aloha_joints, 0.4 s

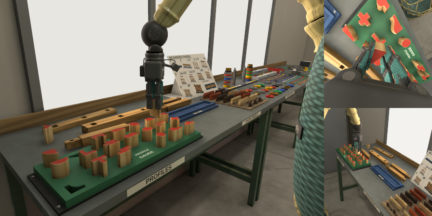R joints 154 6 11 121 -19 -36 8, 618 -173 140, 0 -1 -100, -24 97 -1, 26. Torso joints 550. Base. Camera 300 518 354, 37 -88 -29, -92 -39 1
[2.692, 0.109, 0.183, 2.115, -0.324, -0.623, 0.142, 0.23, 0.550, 0.000, 0.000, 0.000]

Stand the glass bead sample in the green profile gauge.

[2.557, 0.087, 0.381, 1.934, -0.426, -0.727, -0.095, 0.14, 0.549, 0.000, 0.000, 0.000]
